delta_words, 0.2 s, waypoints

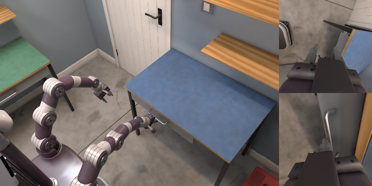R -12 1405 925, 52 70 50, 50 -72 49, 0. L -329 1221 1013, 22 95 21, 68 -31 67, 52. Base. Camera 2066, -7 76 65, 100 9 0

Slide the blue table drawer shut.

R right 4 up 2 away 6 tipaway 0 L down 1 tipaway 0 B499500500
